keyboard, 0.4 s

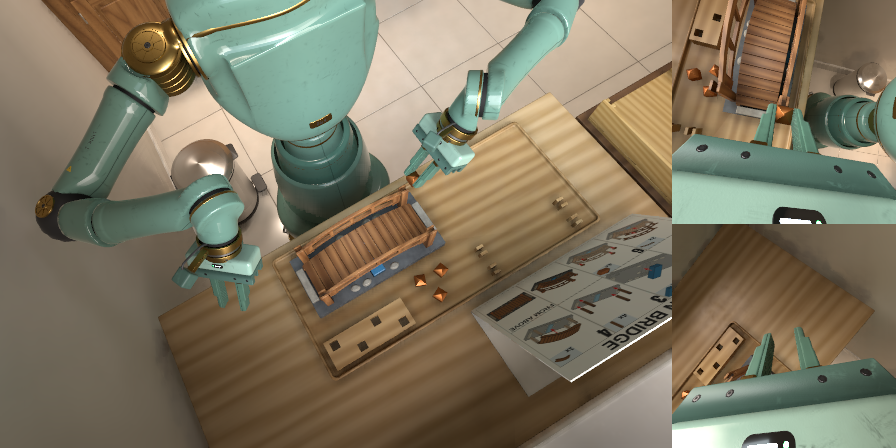R -261 718 112, -9 83 -55, -99 1 17, 30. L 77 771 364, -48 83 -28, -50 1 87, 22. Base. Camera 923, -10 94 33, 99 11 0

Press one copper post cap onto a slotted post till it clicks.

L> a8 f1 s5 x22
